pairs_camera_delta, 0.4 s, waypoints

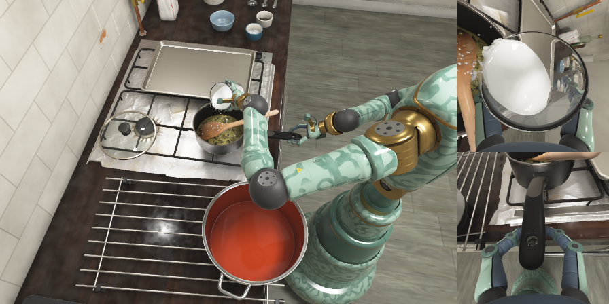R 188 -46 1031, -82 24 52, 12 -82 57, 22, tips 0 -16 96, 0 17 97. L -6 -171 1015, -44 -32 84, 10 -95 -31, 69, tips 0 41 98, 0 -39 98. Camera 952, 0 -53 -85

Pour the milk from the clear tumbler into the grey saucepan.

R: position x=+0 y=+0 z=-1 rotation rx=-0.1 ry=-0.6 rz=-0.3 grip=-15 thumb thumb_x=+0 thumb_y=+4 thumb_z=-1 index index_x=+0 index_y=-7 index_z=-2 | L: position x=-3 y=+2 z=+2 rotation rx=+4.0 ry=+2.3 rz=-6.6 grip=-15 thumb thumb_x=+0 thumb_y=-36 thumb_z=-6 index index_x=+0 index_y=+51 index_z=-16
